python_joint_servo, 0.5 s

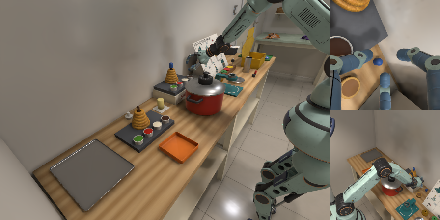R joints 14 41 96 -60 -22 104, 706 -103 153, 78 12 -62, 44 -81 39, 42, tips 0 -29 146, 25 14 146, -25 14 146. Torso joints 314. Base. Camera 143 879 545, 53 -64 -55, -79 -61 -5
arm.servo_j([0.250, 0.717, 1.673, -1.046, -0.378, 1.823])
arm.gripper.move(0.042)
arm.move_thumb(0.000, -0.029, 0.146)
arm.move_index(0.025, 0.014, 0.146)
arm.move_middle(-0.025, 0.014, 0.146)
torso.move(0.314)
base.move(0.000, 0.000, 0.000)

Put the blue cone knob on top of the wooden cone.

arm.servo_j([0.310, 0.964, 1.417, -1.086, -0.376, 1.853])
